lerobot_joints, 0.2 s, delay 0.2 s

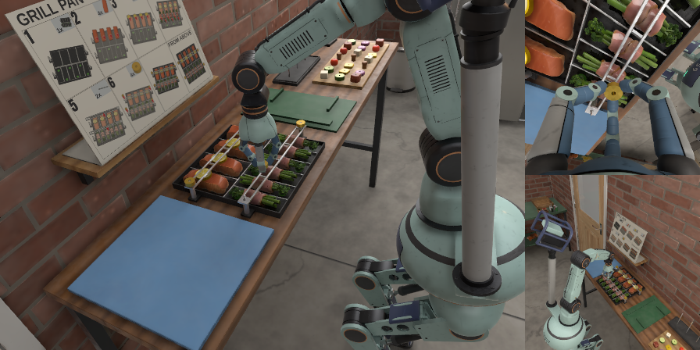R joints -13 3 108 -3 58 -158, 395 85 95, 0 -1 -100, -99 13 0, 20, tips 0 -18 146, 18 9 146, -14 9 146. Torso joints 147. Base. Camera 47 810 692, 34 -71 -62, -93 -36 -10
{"j1.pos": -12.7, "j2.pos": 2.7, "j3.pos": 108.0, "j4.pos": -3.4, "j5.pos": 58.1, "j6.pos": -158.4, "grip.pos": 14, "thumb_x.pos": 0.0, "thumb_y.pos": -17.7, "thumb_z.pos": 145.8, "index_x.pos": 17.6, "index_y.pos": 9.3, "index_z.pos": 146.3, "middle_x.pos": -14.4, "middle_y.pos": 8.8, "middle_z.pos": 146.0, "t1.pos": 146.6, "forward.pos": 0.0, "left.pos": 0.0, "turn_left.pos": 0.0}

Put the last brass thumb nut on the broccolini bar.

{"j1.pos": -23.1, "j2.pos": 8.0, "j3.pos": 101.4, "j4.pos": -5.0, "j5.pos": 60.1, "j6.pos": -165.9, "grip.pos": 4, "thumb_x.pos": 0.0, "thumb_y.pos": -3.4, "thumb_z.pos": 138.9, "index_x.pos": -1.9, "index_y.pos": -1.6, "index_z.pos": 135.6, "middle_x.pos": 4.0, "middle_y.pos": -0.6, "middle_z.pos": 135.9, "t1.pos": 146.6, "forward.pos": 0.0, "left.pos": 0.1, "turn_left.pos": 0.0}
